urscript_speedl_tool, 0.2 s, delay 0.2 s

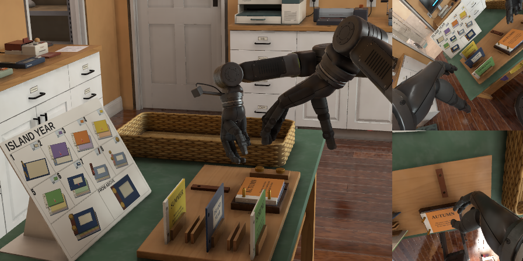R 107 554 1561, 36 58 -73, -25 82 52, 22, tips 15 29 124, 24 65 125, 6 66 125, -10 41 66, -22 40 59. L 187 364 1104, 0 100 0, 90 0 -44, 96, tips 15 12 123, 21 -106 124, 4 -106 125, -13 -107 122, -28 -104 102. Base. Camera 667, -1 29 96, 100 3 0

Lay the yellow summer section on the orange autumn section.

speedl(in_tool([0.191, -0.049, 0.042, -0.49, 0.28, -0.95]), a=5) # right
rq_move(197) # right
set_thumb([0.000, 0.000, 0.000]) # right
set_index([0.000, 0.000, 0.000]) # right
set_middle([0.000, 0.000, 0.000]) # right
set_ring([0.000, 0.000, 0.000]) # right
set_little([0.000, 0.000, 0.000]) # right
speedl(in_tool([0.000, 0.000, 0.000, 0.00, 0.00, 0.00]), a=5) # left
rq_move(0) # left
set_thumb([0.000, 0.000, 0.000]) # left
set_index([0.000, 0.000, 0.000]) # left
set_middle([0.000, 0.000, 0.000]) # left
set_ring([0.000, 0.000, 0.000]) # left
set_little([0.000, 0.000, 0.000]) # left
set_base([0.000, 0.000, 0.00])
